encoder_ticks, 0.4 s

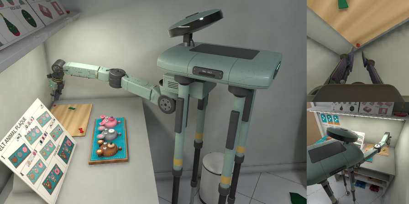R joints 5 99 -92 32 -95 77 29, 1014 128 81, 39 -1 -92, 3 100 0, 24. Torso joints 602. Base. Camera -307 1060 752, 47 -77 -43, -85 -52 1
2110,3180,1005,2412,969,2922,2377,24,602,0,0,2048

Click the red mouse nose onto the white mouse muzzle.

2069,3159,996,2337,954,2884,2372,24,602,0,0,2048
